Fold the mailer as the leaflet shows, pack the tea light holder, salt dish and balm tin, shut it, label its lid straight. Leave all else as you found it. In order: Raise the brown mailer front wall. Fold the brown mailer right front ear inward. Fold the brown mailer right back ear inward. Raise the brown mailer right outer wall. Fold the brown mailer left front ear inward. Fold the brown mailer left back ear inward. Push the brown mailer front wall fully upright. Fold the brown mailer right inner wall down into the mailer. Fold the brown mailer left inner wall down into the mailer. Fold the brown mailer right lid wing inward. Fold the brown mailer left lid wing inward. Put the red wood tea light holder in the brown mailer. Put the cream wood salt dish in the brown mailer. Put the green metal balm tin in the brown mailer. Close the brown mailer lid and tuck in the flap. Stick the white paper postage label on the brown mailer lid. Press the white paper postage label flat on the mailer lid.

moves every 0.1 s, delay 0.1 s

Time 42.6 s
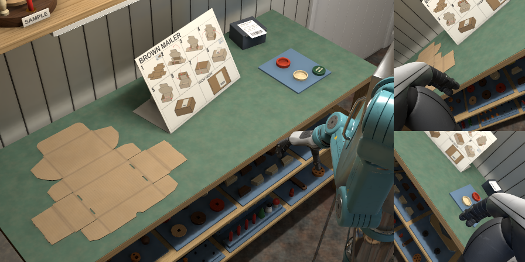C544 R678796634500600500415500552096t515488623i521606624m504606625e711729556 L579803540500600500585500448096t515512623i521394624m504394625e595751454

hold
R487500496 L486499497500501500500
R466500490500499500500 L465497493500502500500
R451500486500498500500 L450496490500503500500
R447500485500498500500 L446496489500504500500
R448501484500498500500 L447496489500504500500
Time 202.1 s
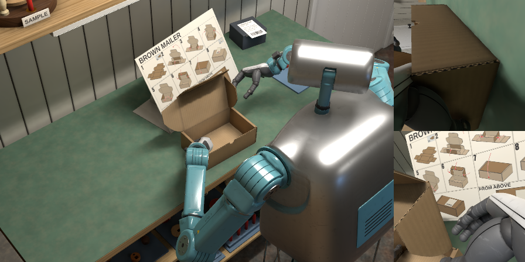C544 R541818633453555431425515564036t515521625i521573626m505573625e653795634 L497845590447565554430502429008t508466623i519444624m504442625e503830480

R512499481518496503500 Lt501502500i500497500m500497500
R512499482518496503500 L499506499t503509500i501491500m500491500
R512499481518496503500 L499501500502500501500t506511500i501489500m500491500
R512500481518496502500 L500499501t507511501i501491501m500493501
R512499481518496502500 L501499500t506507501i501495501
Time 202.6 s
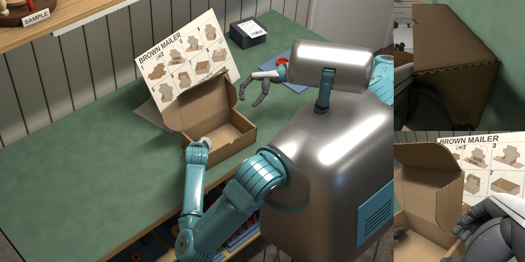C544 R548818623453573450420489559036t515521625i521573626m505573625e663791631 L497844590447566554430502429029t514477624i520433625m504433625e502830480

R512499480518496503500 L501500500
R512499480518496503500 Li501499500m500499500
R510500481518496503500 L501497498497501498500t501500500
R506501482517496502500 L502492497494502494500t500499500
R497502487515497498500 L502487496490503491500t499497500
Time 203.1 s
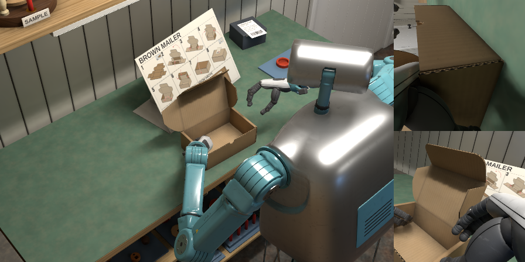C544 R554818614451583473418467546036t515521625i521573626m505573625e669790628 L497842589450569553429502430034t518480624i521431625m504431625e500828481

R487502492512498492500 L502485495487503488500t498496500
R479503490510499487500 L502483494486503487500
R478504484509500484500e441519516 L502483494486503487500t498498500
R480503478508500483500 L502481496486503487500t499499500
R482503477508500482500 L501480498486502487500
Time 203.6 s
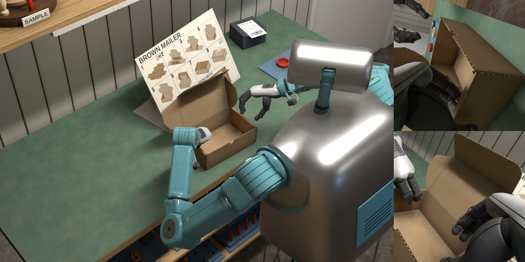C544 R546820607471595489411478539036t515521625i521573626m505573625e645800634 L500834586471589536426503433030t515476624i521431625m504431625e490821491

R481505479508501482500 L500478500486499488500
R477506483508501483500 L498478500487497488500
R474511489507501485500 L496482500491495487500
R472517494505500489500 L495487498496493486500
R471527501503500494500 L494493496500490486500
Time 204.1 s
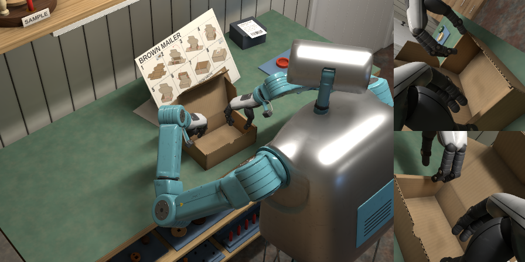C544 R534825600498600502408498539036t515521625i521573626m505573625e613801632 L499824585492598518431508428030t515476624i521431625m504431625e486815501

R472534506 L493497495502488486500e507510488
R481533507 L493499495503488486500
R490529505 L493498495503488486500
R496527504 L493498494503488486500
R498524503 L493499494503488486500
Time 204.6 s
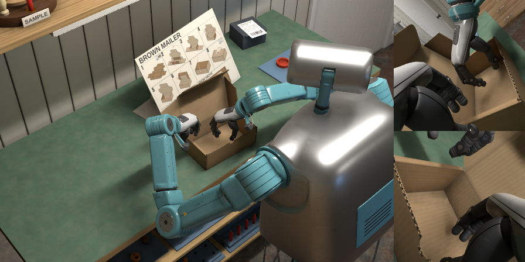C544 R525841602501600503408499539036t515521625i521573626m505573625e610807627 L496822582513596524453527416030t515476624i521431625m504431625e490820493

R499520503 L493499495504488485500
R499514502 L492498495504488485500
R499508501 L491498494503489486500
Re500498502 L490498494503489486500
L488499495501489486500
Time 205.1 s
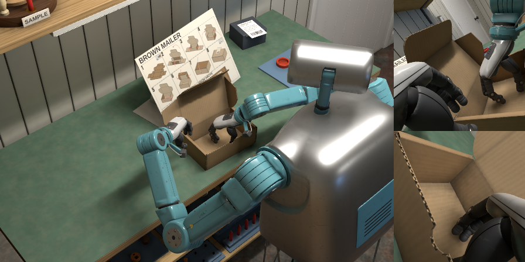C544 R525847603500600503408499538037t514520624i521572626m505573625e612809626 L493821579532588535481542411030t515476624i521431625m504431625e495825486

Rt501501500 L486498495500489485500
L485497495498489485500
Rt501502500 L484497496497489485500
L482497496496490485500
Rt502502500 L481497496496490485500
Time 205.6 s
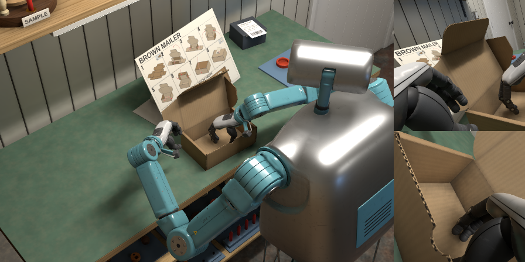C544 R525847603500600503408499538037t514520624i521572626m505573625e612808627 L485819577547578541511541409030t515476624i521431625m504431625e497827483

L480496495496490485500
Ri500500499 L480496495496490485500
Rt502503500 L480496495496490485500
L481497496496490486500
L488498498498494491500
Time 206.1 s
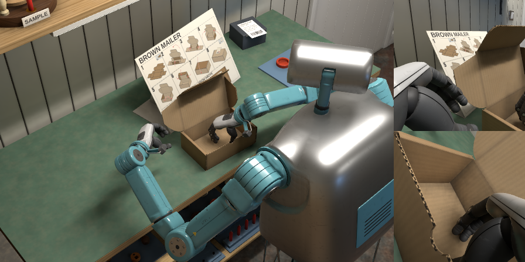C544 R525847603500600503408499538037t515521625i521572625m505573625e612808627 L475816574560566546537528412030t515476624i521431625m504431625e495825482

Ri500500501 L495500499
hold
Rt502503499
hold
hold
L501499500
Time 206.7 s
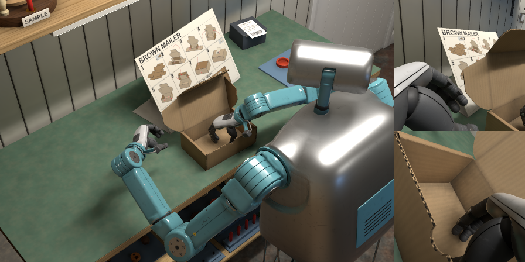C544 R525847603500600503408499539034t516523624i521572626m505573625e612808627 L474816574561564547540527412030t515476624i521431625m504431625e495825482

Ri500501500
Rt501500501 L501500500
hold
Rt500499501
hold
R501504500t500498500
R501507500t500497500
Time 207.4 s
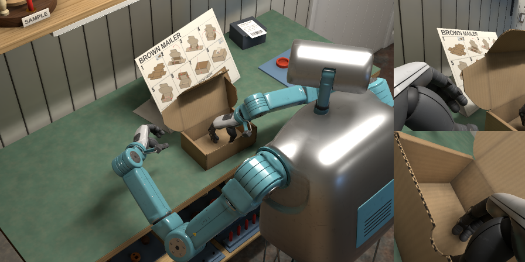C544 R525847603500600503408499539034t516524624i521572626m505573625e612808627 L475816574561564547540527412030t515476624i521431625m504431625e495825482

R501510500
R502511501t499497501
R502512501t499497501
R503513501
Rt499496501
R503514501
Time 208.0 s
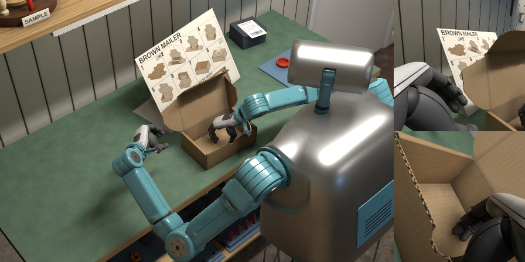C544 R524847603500600503408499538035t516523624i521572625m505573625e612808627 L475816574561564547540527412030t515476624i521431625m504431625e495825482

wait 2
Rt499495501 L494503514495499494500
L488506528491498487500
L486507534489498485500
Rt498494502 L486507533489498485500
L486507533489498485500
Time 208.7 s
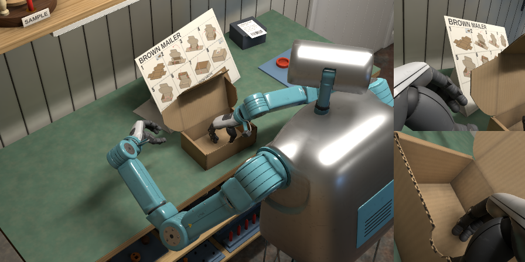C544 R524847603500600502408499539035t516522624i521572625m505573625e612808627 L471818584571558541544508411030t515476624i521431625m504431625e489820495

L486508533489497485500
L487508533489497486500
Rt499493501 L490508532490498487500
L506507528492498490500
L523507521495499495500
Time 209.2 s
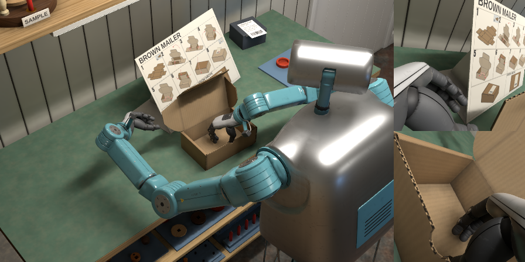C544 R524847603500600502408499538035t515522625i521572625m505573625e611808627 L465821600584544534545480413030t515476624i521431625m504431625e485810513

Rt498493501 L529503507498499498500
L527499493
L524499483
L524500480
Rt498492500 L526501483
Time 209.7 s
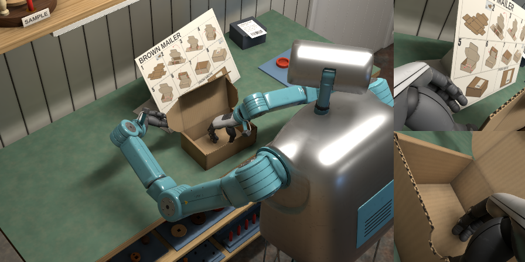C544 R524847603500600502408499538035t515522625i521572625m505573625e611808627 L480822599584542534546476415029t515475624i521431625m504431625e491819505

L528501490
L528499504t500503500e513510500
L524496515t501505501
Rt500500501i500498500m500499500 L515496514
Rt500506499i500496499m500498499 L506499507t502504501
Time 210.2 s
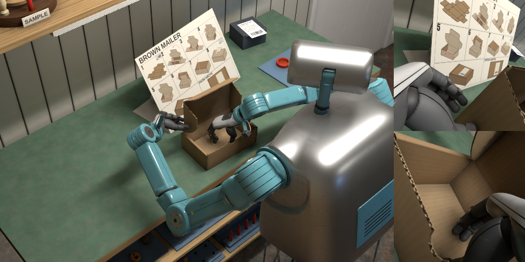C544 R524847603499600502408499539037t515521624i521572625m505573625e612808626 L493820599584542533546476414030t514476624i521431625m504431625e496824504

Rt501510499i500493499m500496499
Lt502501500
Rt501508499 L500501502t502499500i500502500m500503500
Rt500506500i500499500m499500500 L503501506i500505500m500501500
Rt500504500i500502500m500502500 L507500511t501499500
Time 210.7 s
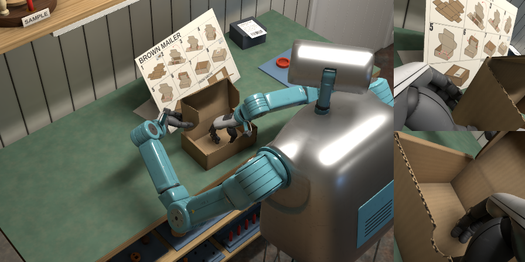C544 R525847603500600502408499538029t515524623i521567625m505569624e612808627 L493820600585542533546476414031t514478625i521432625m504431625e496824505

Rt500502500i500503500 L508500513501501500500t501493499i500502499m500502499
Rm500502501 L507500513t502491498i500501499
Rt500500501i500503501 L506501512500500500500i500501499m500503499
Ri500503501 L504501511i500502500
Rt500500501 L502501508t501497500i500503500
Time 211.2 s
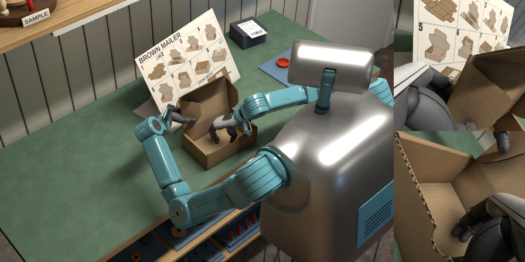C544 R525847603500600502408499538031t515523623i521568625m504571625e612808627 L497820605585542533545476414022t515471623i521435624m504434624e497823509

Rt500499501m500501500 Lt501497500i500504499m500501500
Ri500503501 Lt501495500i500504499m500502500
Lt501494499i500505499m500503500
Lt501493499i500505499m500503500
Lt500493498i500507498m500503499
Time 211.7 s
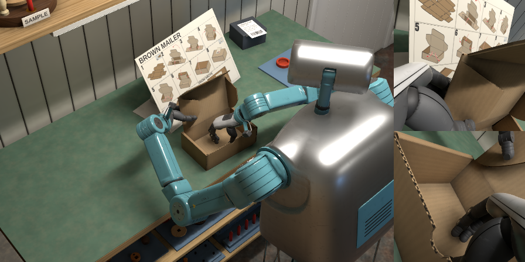C544 R525847603500600502408499538032t515523624i521568625m504572625e612808627 L497820606585542533545476414015t515467623i521438624m504437624e498823510

Lt500493498m500503499
Li499506499
Lm500502500
Li500505499
Lt501495499i500505498m500502500
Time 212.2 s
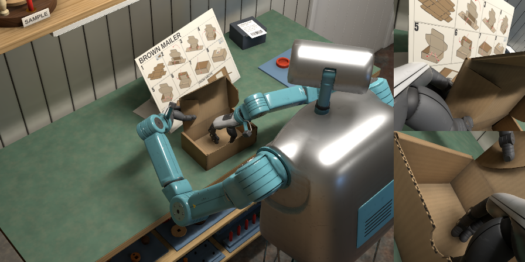C544 R525847603500600502408499538032t515523624i521568625m504572625e612808627 L497820607585542533545477414008t515464622i520442624m504440624e498823510

Li500505498
Lt501494499i500506498m500502500
Lt501491497i500508497m500503499
Lt501489496i499510497m500504499
Lm500504498
Lt501488496i499511496m501505498
hold
Lt501487496m500505498
Li500511496m500505498
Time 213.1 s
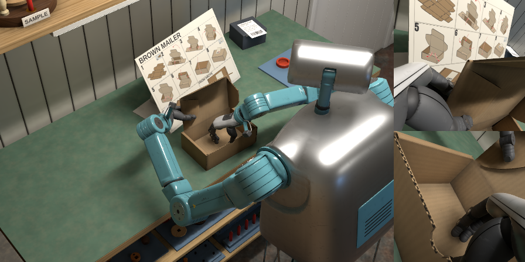C544 R525847603500600502408499538032t515523624i521568625m504572625e612808627 L497820607585542533545477414004t514462623i521443624m504443624e498823510

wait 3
Lt501486495m500506498
hold
L498501501
hold
hold
Lt500489496i499508497m500504498
Lt500496499i500503499m500501499
Lt500501500i500499500m500499500
L499502501t500501500i500499500m500499500
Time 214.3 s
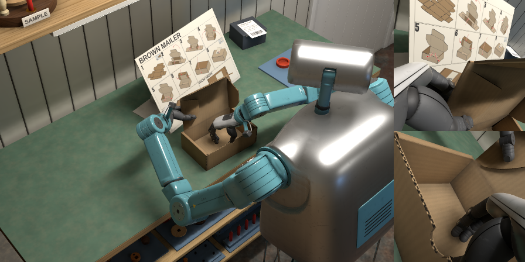C544 R525847603500600502408499538032t515523624i521569625m504572625e612808627 L497820607585542533545477414006t514464623i521443625m504442624e497823510

Lt500502500i500498500m500498500
Lt500502500i500498500m500498500
Lt500505500i500494500m500493500
Lt500513500i500486500m500488500
Lt501514500i500486500m500489501
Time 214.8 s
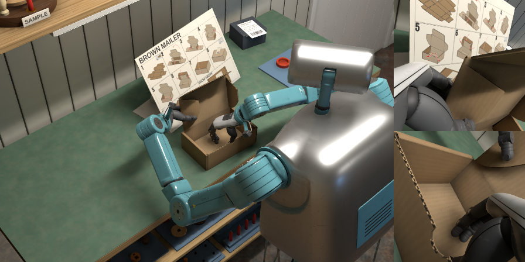C544 R525847603500600502408499538032t515523624i521569625m504572625e612808627 L497820606585542533545477414023t514472624i521435625m504434624e497823510

Lt501512500i500493501
Lt501507500
Lt501504500
L499501501t501501500
L497501500t501499500
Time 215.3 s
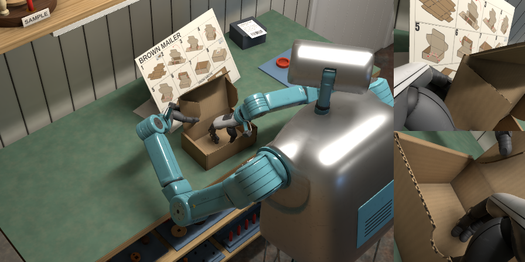C544 R525847603500600502408499538032t515523624i521569625m504572625e612808627 L497820606585542533545477414042t515485624i521428626m504428625e498823510

L494500497t501497500
L489500493t501496500
L484500489t500495501
L480500486
L477500483t500496500
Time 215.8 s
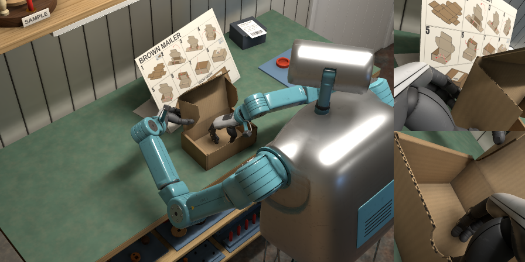C544 R525847603500600502408499538032t515523624i521569625m504572625e612808627 L491820601585542533545477414038t516481625i521428626m504428625e495822506

L474499481t500498500
L475499482
L484499489t499500500
L494500497
hold
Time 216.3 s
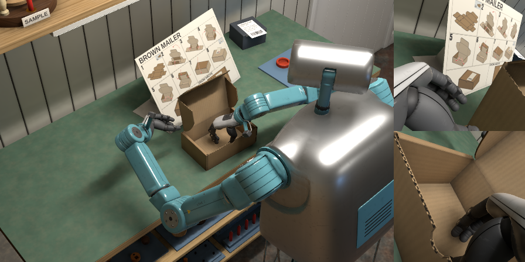C544 R525847603500600502408499538032t515523624i521569625m504572625e612808627 L482819594585542533545477414036t515479625i521428626m504428625e491820502

hold
R503492501t500499500i500504500 L501496482499500501500t500502500i500498500m500498500
R505470500500500500500t500493501i500509501m500506501 L502489464499500502500t500507500i500493500m500493500
R506451497t500482501i500518501m500517501 L502482462497500508500m500493500
R509447493500500500500t500476500i500523500m500523500e491477510 L501477469494499514500
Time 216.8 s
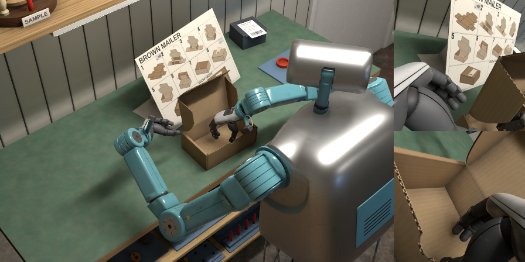C544 R526836602500600502408499538048t515516625i521579626m504579626e611805629 L483815583582547533547477415047t515484625i521422626m504422625e490821493

R514451492t500481499i500518499m500518499e492477510 L500477476492499517500
R520454492t500489499m500510499 L499477478492499517500
R528461494 L499476478493499517500
R533469498 L500475478493499517500
R537484507500501499500 L500477479492500517500
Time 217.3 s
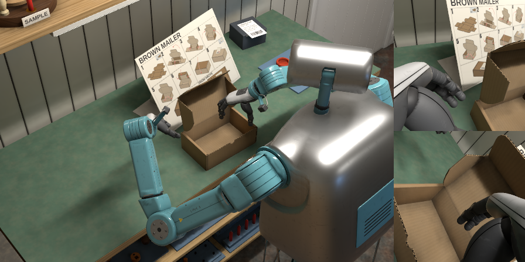C544 R538814599500600502408499538086t515496624i521597625m504597625e611795634 L482803570562574526556482419050t515485625i521421626m504421625e481811485

R539499516499502499500 L500477479492500517500e481472492
R538511525498503499500 L500477479493499518500e480466486
R535516531499503500500 L500476479493499518500e480458482
R533517535499503500500 L500477479492499517500e482455483
R533517536499503499500 L500477479492499517500e485456485
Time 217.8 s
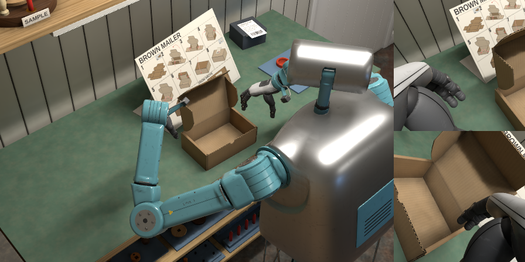C544 R557818613500600501410500543086t515496624i521597625m504597625e640795637 L481791558534593514562489423050t515485625i521421626m504421625e471792478

R534514535499505499500 L500478479493499517500e489459488
R532509535500508500500 L500478478493499517500e492463490
R525505539500511500500 L500478478492499517500e495463495
R518503545500512500500 L500479480493499516500e497467496
R513502550500512500500 L500487488495499510500e498478497
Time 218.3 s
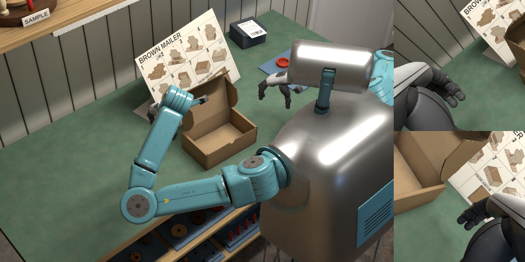C544 R571822634500600500417501556086t515496624i521597625m504597625e663786633 L480779547503600502566499425050t515485625i521421626m504421625e468772473

R512502551500513500500 Le499490497
R511501552500513500500
R511501552501512500500
R511502552501512500500 L500500500
R511502552501513500500
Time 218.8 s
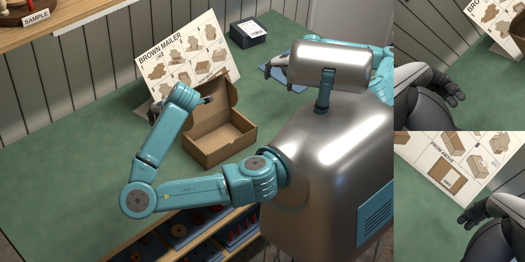C544 R577823662500600499432501573086t515496624i521597625m504597625e665784633 L480778545500600499566499425050t515485625i521421626m504421625e467769473

R511502551501513500500
R511503551501512500500
R512503551500512500500
R512504551500513500500e484501507
R512504552501513500500
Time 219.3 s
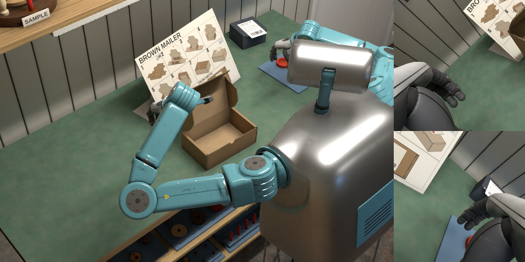C544 R583825689500600498451502587086t515496624i521597625m504597625e659785635 L480778545500600499566499425050t515485625i521421626m504421625e467769473

R511504552502513500500
R511504551501512500500
R511506548501512500500
R508518536501509499500
R504529521501505499500
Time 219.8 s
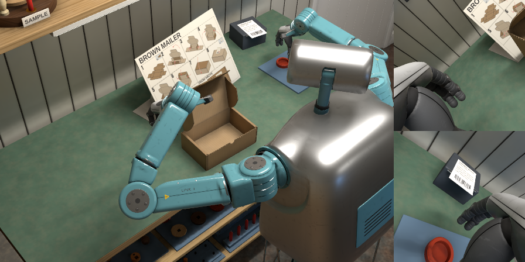C544 R588829714500600498470501595086t515496624i521597625m504597625e645787639 L480778545500600499566499425050t515485625i521421626m504421625e467769473

R501523509
hold
hold
hold
hold
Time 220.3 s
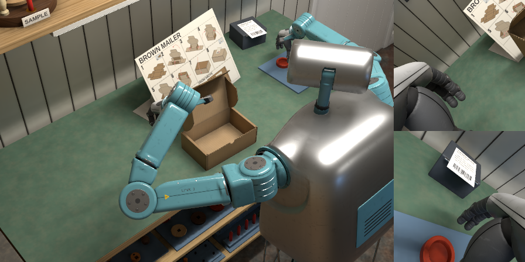C544 R588835717500600499471501596086t515496624i521597625m504597625e643789639 L480778545500600499566499425050t515485625i521421626m504421625e467769473

hold
L500499500
L501499499
hold
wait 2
R500510500501501500500t500506500i500495500m500495500
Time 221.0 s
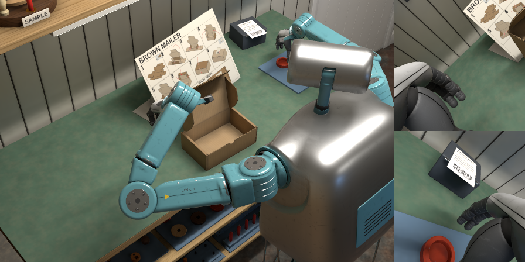C544 R588835716500600499471501596086t515496624i521597625m504597625e643789639 L480778545500600499566499425050t515485625i521421626m504421625e467769473

R499521500
R499526500t500506500i500495500m500495500
R500523500500500501500t500506500i500495500m500495500
R500514500t500506500i500495500m500495500
R500505500t500506500i500495500m500495500
